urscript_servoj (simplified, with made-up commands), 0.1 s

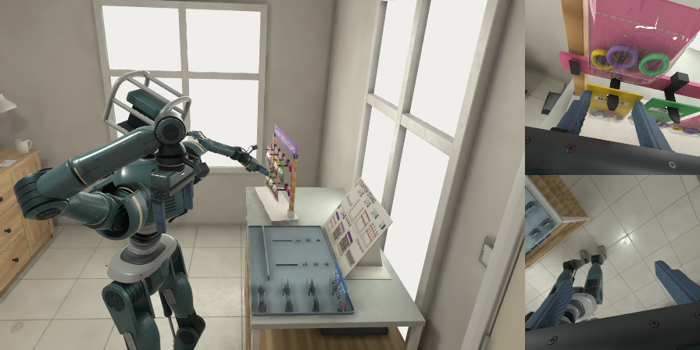R joints 166 57 -128 97 -50 115 -145, 333 -338 509, 1 0 -100, 0 -100 0, 110. L joints 91 120 -119 62 -15 26 -76, 178 843 149, 70 43 -57, 53 -85 0, 56. Torso joints 489. Base. Camera 753 -998 933, -28 88 -38, 95 32 3
right: servoj([2.9021, 0.9903, -2.2424, 1.6918, -0.8727, 2.0005, -2.5259])
right: rq_move(0)
left: servoj([1.5944, 2.0863, -2.0845, 1.0900, -0.2650, 0.4568, -1.3205])
left: rq_move(126)
set_torso([0.489])
set_base([0.000, 0.000, 0.0000])

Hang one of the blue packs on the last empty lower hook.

set_base([0.000, 0.000, 0.0001])
